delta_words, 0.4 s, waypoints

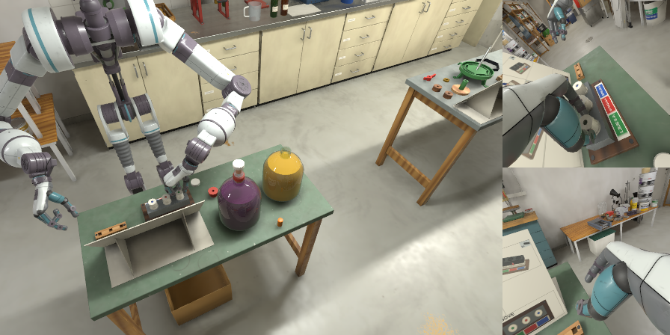R -698 1021 656, 63 75 -20, -30 0 -95, 24, tips 21 27 153, 22 89 155, 8 54 93. L -314 1091 850, 1 100 -1, 87 -1 49, 15, tips 22 -33 152, 23 -80 154, 9 -55 79. Base. Camera 1185, 1 74 68, 100 -1 0

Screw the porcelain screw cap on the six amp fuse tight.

R right 0 tipaway 0 open 1t500499500i500500500m500500500 L left 1 up 1 near 1 cw 42 tipleft 1 close 15t502480494i504521493m500500500 B500500500
